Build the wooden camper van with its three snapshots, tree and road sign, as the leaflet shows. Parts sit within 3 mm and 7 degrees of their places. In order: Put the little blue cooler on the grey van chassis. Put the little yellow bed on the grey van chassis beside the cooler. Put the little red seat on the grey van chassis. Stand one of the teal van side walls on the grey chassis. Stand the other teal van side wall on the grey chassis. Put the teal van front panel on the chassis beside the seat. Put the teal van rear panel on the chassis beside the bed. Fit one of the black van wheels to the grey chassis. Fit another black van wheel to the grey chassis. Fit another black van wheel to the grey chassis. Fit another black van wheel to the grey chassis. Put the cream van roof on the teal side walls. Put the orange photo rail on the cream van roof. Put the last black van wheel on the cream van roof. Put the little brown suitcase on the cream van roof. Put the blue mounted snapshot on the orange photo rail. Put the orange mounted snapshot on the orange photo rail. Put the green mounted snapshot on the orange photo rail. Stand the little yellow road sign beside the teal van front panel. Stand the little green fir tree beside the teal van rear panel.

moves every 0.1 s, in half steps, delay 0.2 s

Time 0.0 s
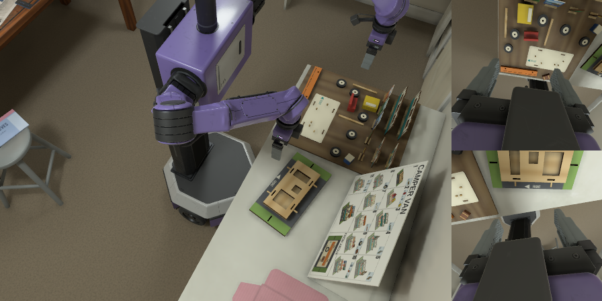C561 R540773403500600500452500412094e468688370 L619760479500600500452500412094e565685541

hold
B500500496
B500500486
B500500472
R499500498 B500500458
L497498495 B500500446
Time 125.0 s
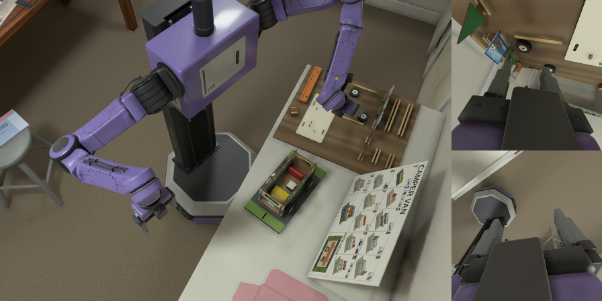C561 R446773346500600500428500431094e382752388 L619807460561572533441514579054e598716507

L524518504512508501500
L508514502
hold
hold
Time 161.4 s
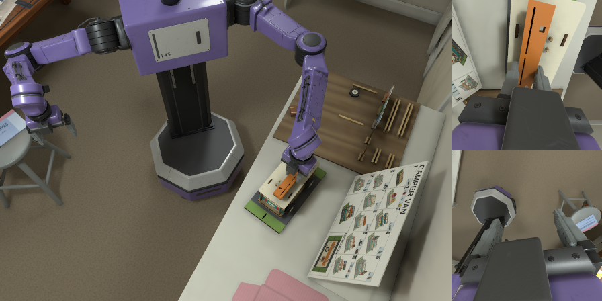C561 R360773415500600500403500475094e324752482 L550794385500600500424500565029e563738468

hold
L502504500
L504508501
L504510501
L504510501
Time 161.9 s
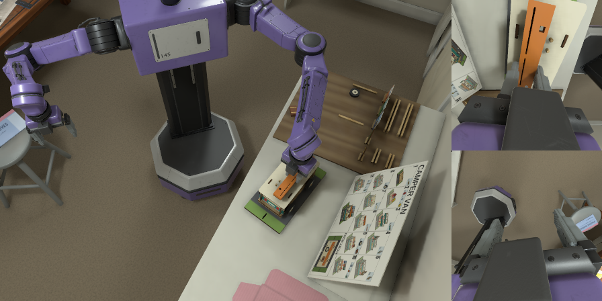C561 R360773415500600500403500475094e324752482 L550795385500600500424500565029e563738468

hold
L500506500
hold
L499502498
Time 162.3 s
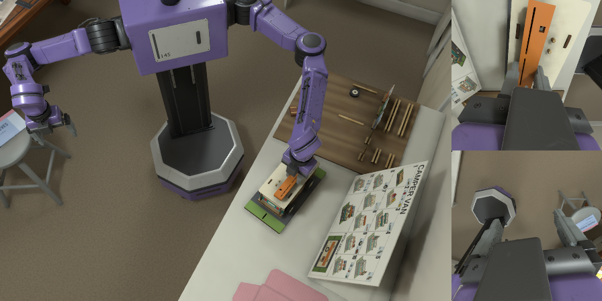C561 R360773415500600500403500475094e324752482 L550796385500600500424500565029e563739468

L497502497500500500500
L495502495
L497504495
L499504498
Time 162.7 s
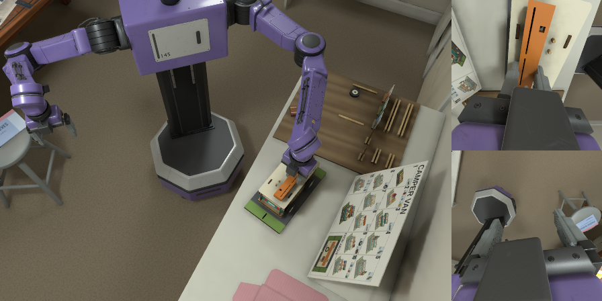C561 R360773415500600500403500475094e324752482 L550796385500600500424500565029e563739468

L500504502
L501506502
L502508500
L500508498
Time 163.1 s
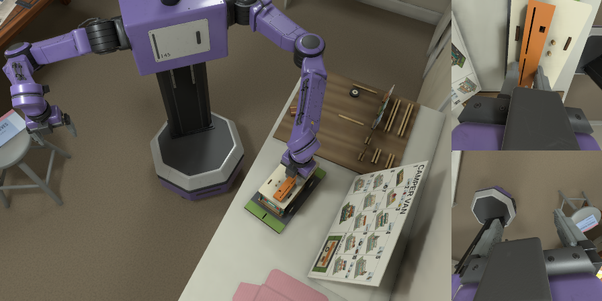C561 R360773415500600500403500475094e324752482 L550797385500600500424500565029e563739468

L500508498
L500508500
hold
hold
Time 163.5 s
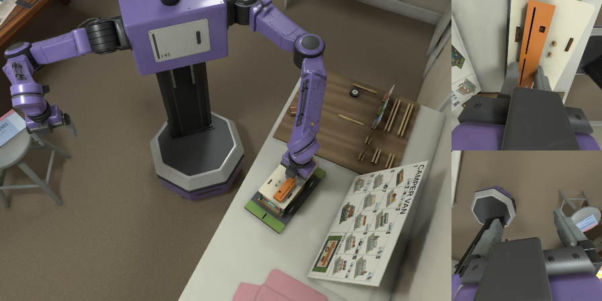C561 R360773415500600500403500475094e324752482 L550798385500600500424500565029e563739467

hold
L500502500500500500512
hold
hold
hold
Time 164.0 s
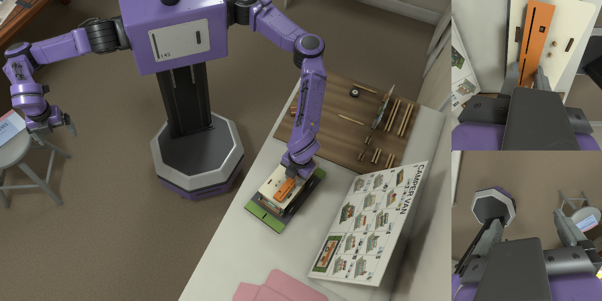C561 R360773415500600500403500475094e324752482 L550799385500600500424500565041e563740467

L500494500
L500486500
L501472502500500500519
L505458505e507490506
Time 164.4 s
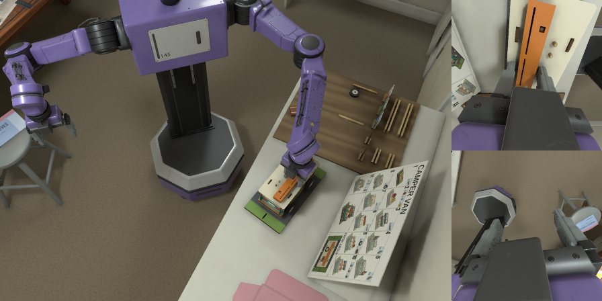C561 R360773415500600500403500475094e324752482 L550798385500600500424500565041e563739467

L512452519500498500500
L526452537500496500500
L547466563500492500500
L563482587500488500500
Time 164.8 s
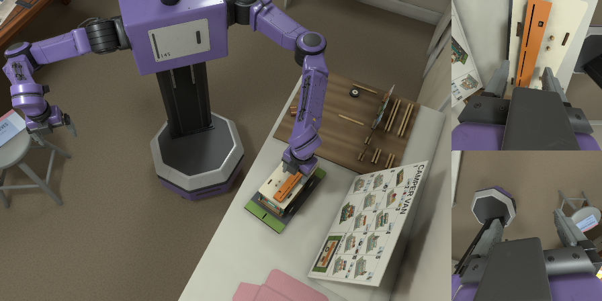C561 R360773415500600500403500475094e324752482 L551792387500600500423500564060e565737470

L577500607502486500500
L584512619502486500500e577504617
L587520624501484502500e569514622
L589524626502484500500
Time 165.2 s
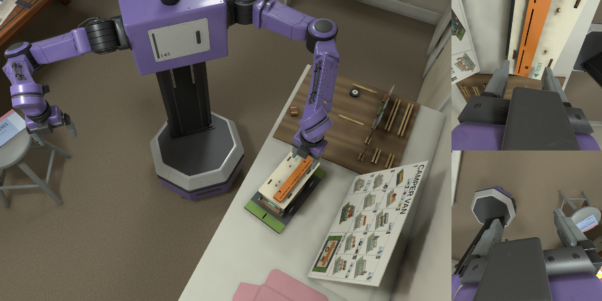C561 R360773415500600500403500475094e324752482 L562790402501600500419501559060e577735484

L589524626502484500500
L589524626502484500500
L589524626502484500500
L589526626502484500500
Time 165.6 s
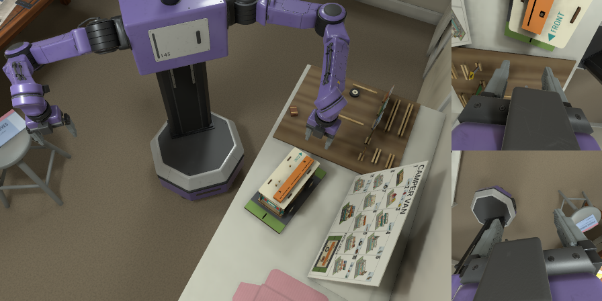C561 R360773415500600500403500475094e324752482 L576793421500600500414501552060e585738505

L589526626502484500500
L589526626502484500500
L589526625500484500500
L589526625500484500500
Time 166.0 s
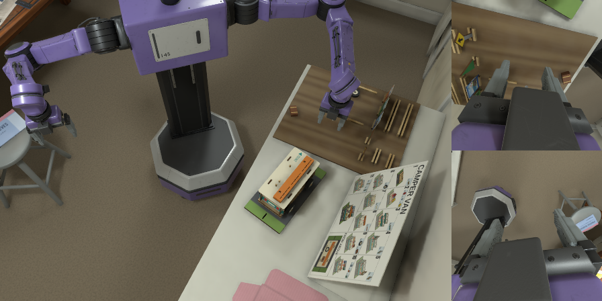C561 R360773415500600500403500475094e324752483 L590797441500600500410500544060e587739525

L589526625500484500500
L587524624502484500500
L587526624502484500500
L587524624502484500500e472500580
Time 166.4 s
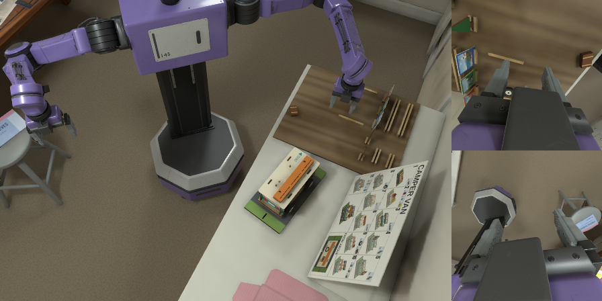C561 R360773415500600500403500475094e324752483 L604801461500600499407500536060e584740542

L586526622500484500500e472494572
L581528614500486498500e471496559
L571532599500488498500
L553536577500490498500
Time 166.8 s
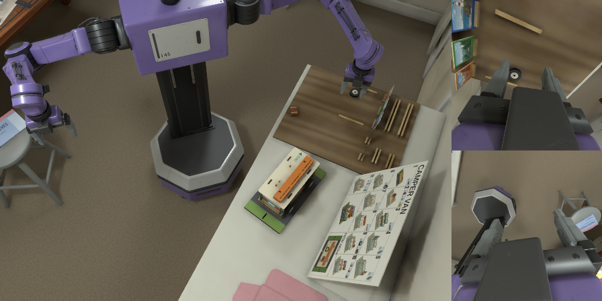C561 R360773415500600500403500475094e324752482 L617805480500600500404500528060e580740554

L537534552
L520530528
L509520513
hold
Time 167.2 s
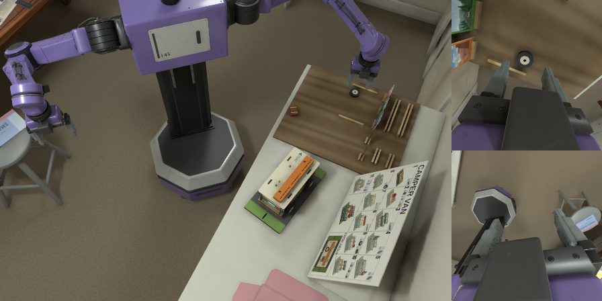C561 R360773415500600500403500475094e324752482 L624811490500600500403500524060e578740558

hold
hold
L500500500
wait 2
L500506500
L500512500
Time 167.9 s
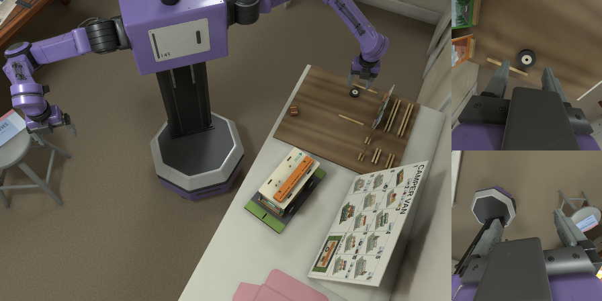C561 R360773415500600500403500475094e324752482 L625812491500600500403500524060e578740558

L500524500
L500532500
L500542500
L500546500
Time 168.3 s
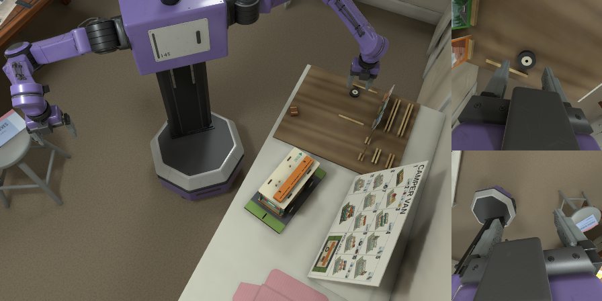C561 R360773415500600500403500475094e324752482 L625814491500600500403500524060e578741558

L500544500
L502538500500500500500
L500528500
L500520500
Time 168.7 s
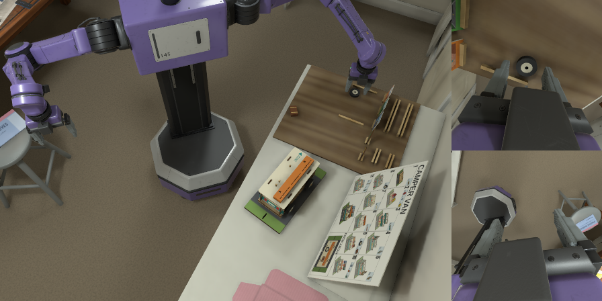C561 R360773415500600500403500475094e324752482 L625822491500600500403500524060e579741556

hold
hold
hold
hold
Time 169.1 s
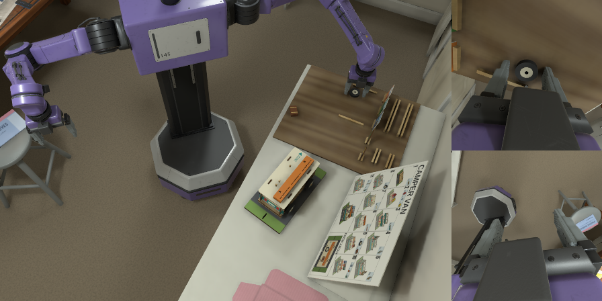C561 R360773415500600500403500475094e324752482 L625825491500600500403500524060e579741555

L500500500500500500460
L500500500500500500460
L500500500500500500460
L500500502500500500490
L500500502500500500490
